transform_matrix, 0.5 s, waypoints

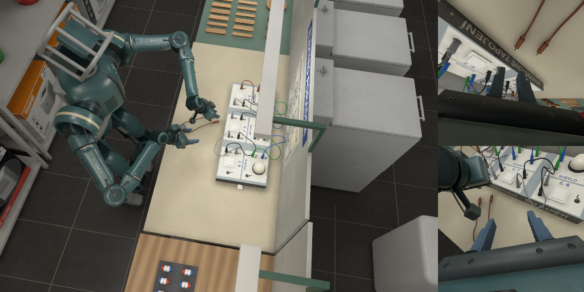R 481 -55 167, 58 52 -63, 66 -75 0, 60. L 562 131 99, 46 34 -82, -62 79 -2, 23. Base. Camera 697 -827 1572, -5 47 -88, 99 17 3
right matrix: 0.468 0.664 0.583 0.481 0.417 -0.748 0.516 -0.055 0.779 0.002 -0.627 0.167; gripper: 0.060
left matrix: -0.638 -0.618 0.460 0.562 -0.516 0.786 0.341 0.131 -0.572 -0.020 -0.820 0.099; gripper: 0.023
base: 0.000 0.000 0.000

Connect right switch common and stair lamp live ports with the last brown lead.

right matrix: 0.458 0.655 0.602 0.470 0.399 -0.756 0.519 -0.046 0.795 0.003 -0.607 0.161
left matrix: -0.623 -0.456 0.636 0.559 -0.333 0.890 0.312 0.138 -0.708 -0.017 -0.706 0.026
